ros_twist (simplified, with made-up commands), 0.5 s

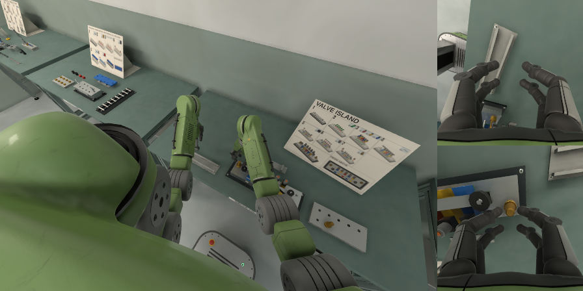R 499 149 80, 0 0 -100, 10 99 0, 24, tips 18 -20 147, 18 20 147, -18 19 146, -18 -20 146. L 454 394 101, 0 0 -100, 93 36 0, 38, tips 18 27 147, 18 -27 147, -18 -27 147, -18 27 147. Base. Camera 95 40 783, 49 29 -82, 52 -86 0

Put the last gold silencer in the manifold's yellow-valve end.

right_twist: {linear: {x: -0.012, y: -0.118, z: 0.099}, angular: {x: 0.01, y: 0.04, z: -0.04}}
right_gripper: {position: 0.024}
right_thumb: {thumb_x: 0.000, thumb_y: 0.000, thumb_z: 0.000}
right_index: {index_x: 0.000, index_y: 0.000, index_z: 0.000}
right_middle: {middle_x: 0.000, middle_y: 0.000, middle_z: 0.000}
right_ring: {ring_x: 0.000, ring_y: 0.000, ring_z: 0.000}
left_twist: {linear: {x: 0.000, y: 0.000, z: 0.000}, angular: {x: 0.00, y: 0.00, z: 0.00}}
left_gripper: {position: 0.038}
left_thumb: {thumb_x: 0.000, thumb_y: 0.000, thumb_z: 0.000}
left_index: {index_x: 0.000, index_y: 0.000, index_z: 0.000}
left_middle: {middle_x: 0.000, middle_y: 0.000, middle_z: 0.000}
left_ring: {ring_x: 0.000, ring_y: 0.000, ring_z: 0.000}
cmd_vel: {linear: {x: 0.000, y: 0.000}, angular: {z: 0.000}}
